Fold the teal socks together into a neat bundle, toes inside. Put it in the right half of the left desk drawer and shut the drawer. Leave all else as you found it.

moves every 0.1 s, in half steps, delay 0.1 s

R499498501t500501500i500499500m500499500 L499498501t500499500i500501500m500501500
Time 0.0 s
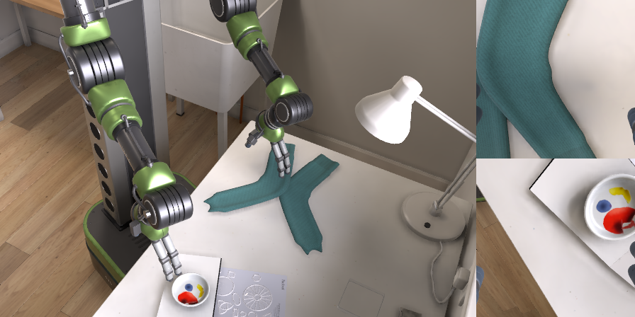C545 R466741416500600500566500425126t500425646i512574647m488574647e436654472 L536754508500600500434500575126t500575645i512426647m488426647e508661562

R507486499490506493500t500509500i500491500m500491500 L503486494499494499500t500491500i500509500m500509500
R521464496475514483500t500512500i500488500m500488500 L508464486497484494500t500488500i500512500m500512500
R538436493463530477500t500511499i500489499m500489499 L517438475493468490500t500489500i500511500m500511500
R554410489460544475500t500510499i500490499m500490499 L523414466489456483500t500489500i500511500m500511500
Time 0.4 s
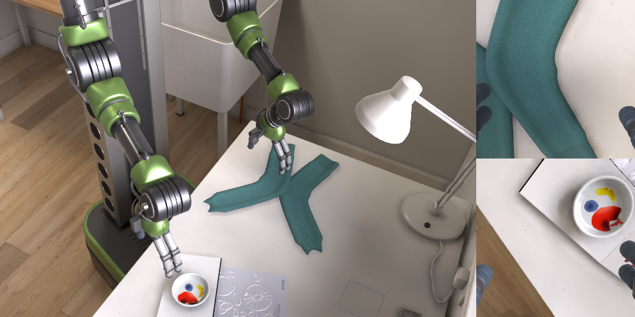C545 R469737415505599491562490422111t500435646i512563647m488563647e434656475 L537750506502600499430502571111t500565646i512436647m488436647e507661563

R566392484466556472500t500511500i500489500m500489500 L527394459484444482500t500489500i500511500m500511500
R576384483473564470500t500512500i500488500m500488500 L530384453482436482500t500489500i500511500m500511500
R582384483486570472500t500512500i500488500m500488500 L531380449483430486500t500489500i500511500m500511500
R585388486497572472500t500512500i500488500m500488500 L528380449486428492500t500489500i500511500m500511500
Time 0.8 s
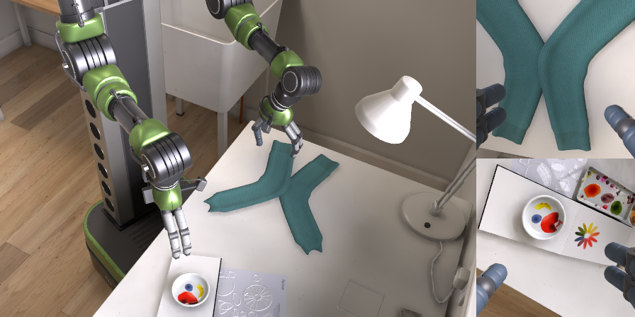C545 R481719411514594468529465411084t500449645i512550647m488550647e429659485 L542732499514599493411516543085t500552646i512449647m488449647e505662567

R585396491511568475500t500512500i500488500m500488500 L527384450489430500500t500489500i500511500m500511500
R586406499520564477500t500512500i500488500m500488500 L525390455492432506500t500489500i500512500m500512500
R582418506528556483500t500512500i500488500m500488500 L523396458494434511500t500489500i500512500m500512500
R578430510530548487500t500512500i500488500m500488500 L520402458497436517500t500488500i500512500m500512500
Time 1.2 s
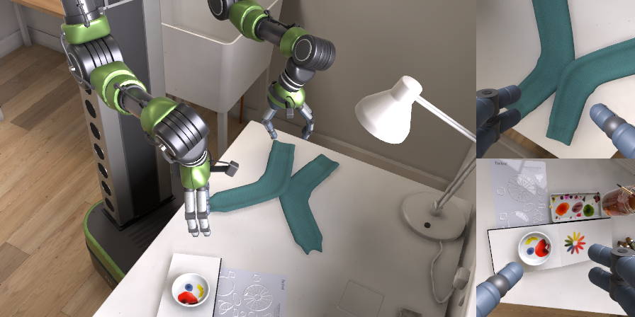C545 R496701410514594468485470406055t500464646i512535647m488535647e434657480 L547712490518598494402518501058t500538646i512463647m488463647e506661566

R562444511528536492500t500503500i500498500m500498500 L516412462500442520500t500488500i500512500m500512500
R545462511525524494500t500511497i500492498m500492498 L513420465503450523500t500496499i500503499m500503499
R525476508517514497500t500502500i500499500m500499500 L510434473504458521500t500489497i500509498m500509498
Rt500509498i500492499m500492499 L506448480501466518500t500496499i500503499m500503499
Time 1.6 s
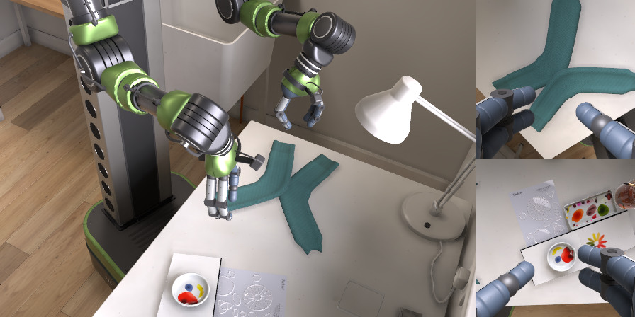C545 R507692412513597481464487407035t500475644i512526646m488526646e440653473 L550697483507600498406506468036t500527645i512474646m488474646e512660559

R503494503t500500501i500498501m500498501 L503468489501478513500t500490497i500508498m500508498
Rt500506499i500496499m500496499 Lt500501501i500501501m500501501
Rt500497502i500501501m500501501 L500494500t500496500i500503500m500503500
Rt500497501 L499498501t500503502i500498501m500498501
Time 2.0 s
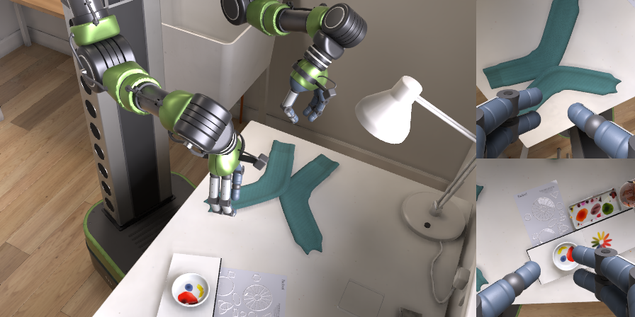C545 R508691412513598483463489408027t500479644i512522646m488522646e442652472 L550691480500600500410500456024t500520644i512479646m488479646e516658555

Lt500503501
hold
hold
hold
R497498503 L497498503
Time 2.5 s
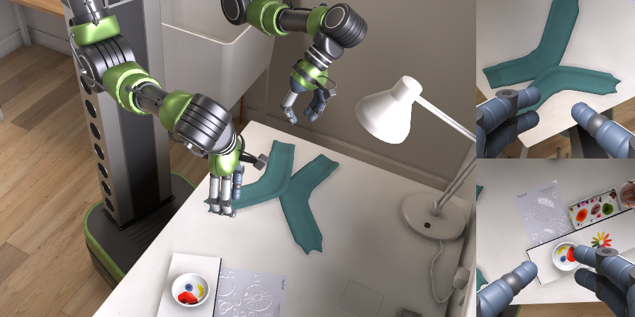C545 R508691412513598483463489408032t500475646i512524647m488524647e442652472 L550691480500600500410500456028t500523645i512478646m488478646e516658555

hold
R497498503
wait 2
B500500502
B498501511
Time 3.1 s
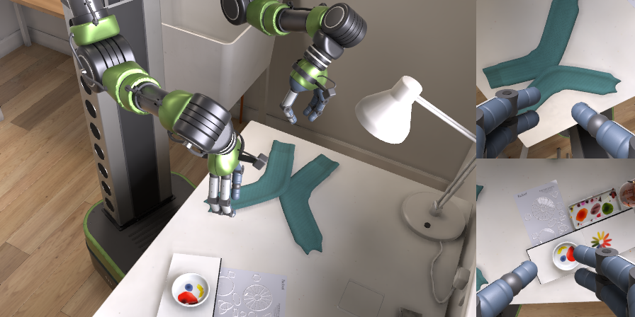C545 R508691412513598483463489408032t500475646i512524647m488524647e441653472 L550691480500600500410500456028t500523645i512478646m488478646e516658555

B496503526
B493506543
R501496507500500500500 B491507556
R502496509 B489508565
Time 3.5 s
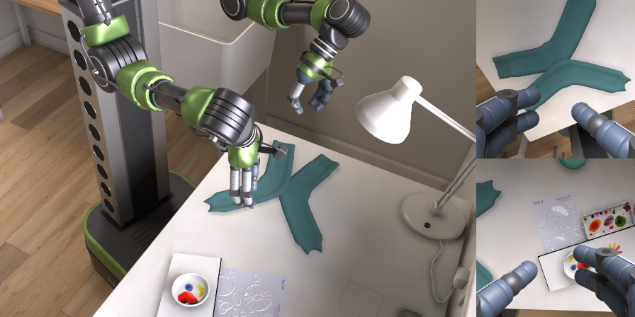C545 R520691420515598485472489405032t500475646i512524647m488524647e447653474 L556691492500600500415500448028t500523645i512478646m488478646e515658562

L501498507 B489508567
B490508564
B492507555
B494505542
